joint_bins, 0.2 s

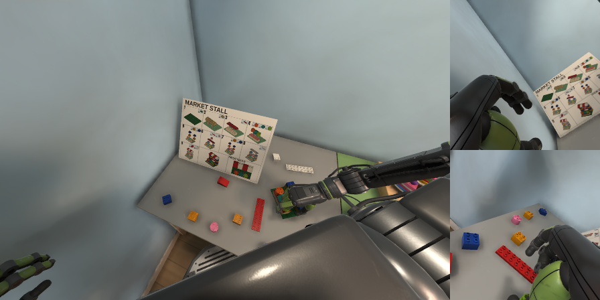R joints -13 107 -52 123 5 35 39, 177 -289 86, -7 33 -94, 34 89 29, 40, tips 15 8 119, 15 84 120, 6 44 74, -10 40 66, -21 39 59. L joints 54 133 -110 135 23 58 29, 198 302 271, 55 -54 -64, -45 46 -77, 42, tips 15 -18 124, 24 -76 126, 6 -75 125, -10 -40 66, -21 -39 59. Torso joints 413. Base. Head -19 51. Camera 91 -24 637, 60 -21 -77, -32 -95 0

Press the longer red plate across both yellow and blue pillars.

148 110 110 161 154 47 105 78 128 132 125 128 124 127 128 128 128 128 128 128 128 128 128 128 128 128 128 128 128 128 113 128 128 128 128 128 128 128 128 128 128 128 128 128 128 128 128 128 128 128 128 128
